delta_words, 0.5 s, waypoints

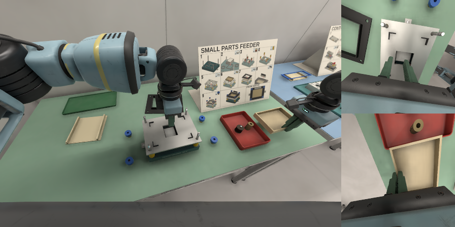R 462 388 269, 1 100 1, -26 0 97, 3. L -1 344 274, 0 100 1, 17 1 -99, 29. Base. Head 0 49. Camera 1338, 0 75 66, 100 0 0

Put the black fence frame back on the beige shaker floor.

R left 119 up 34 near 16 tipleft 1 close 3 L left 23 down 23 away 123 cw 8 close 7 B500499500
